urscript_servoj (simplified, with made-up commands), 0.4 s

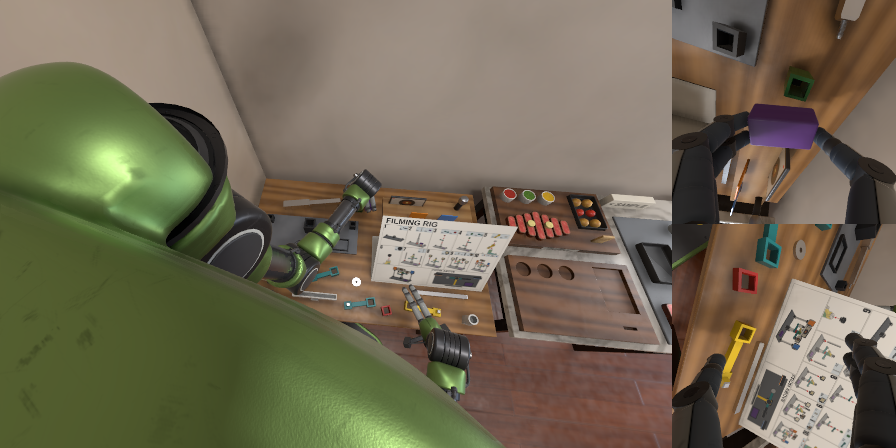R joints -19 -37 124 -7 -77 -37, 312 -111 137, 50 49 -71, 28 68 68, 126, tips 0 -75 146, 12 74 147, -12 74 147. L joints 0 6 85 -23 -55 -124, 587 235 101, 16 -16 -97, 72 70 1, 64, tips 0 39 145, 12 -42 147, -12 -42 147. Torso joints 757. Base. Camera 82 36 962, 35 25 -90, 58 -81 0
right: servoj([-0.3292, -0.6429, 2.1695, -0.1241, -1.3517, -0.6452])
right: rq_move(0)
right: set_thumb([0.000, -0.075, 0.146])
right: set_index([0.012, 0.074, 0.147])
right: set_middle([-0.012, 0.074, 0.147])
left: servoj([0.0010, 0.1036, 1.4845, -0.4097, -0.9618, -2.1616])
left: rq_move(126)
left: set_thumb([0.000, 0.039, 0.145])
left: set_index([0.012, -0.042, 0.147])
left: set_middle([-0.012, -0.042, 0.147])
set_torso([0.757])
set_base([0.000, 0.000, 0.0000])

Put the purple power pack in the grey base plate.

right: servoj([-0.3287, -0.6421, 2.1689, -0.1241, -1.3521, -0.6457])
left: servoj([-0.0642, -0.0020, 1.6553, -0.6012, -1.2167, -1.7971])
left: rq_move(156)
left: set_thumb([0.000, 0.010, 0.138])
left: set_index([0.012, -0.018, 0.143])
left: set_middle([-0.012, -0.018, 0.143])
set_base([0.000, 0.000, 0.0001])
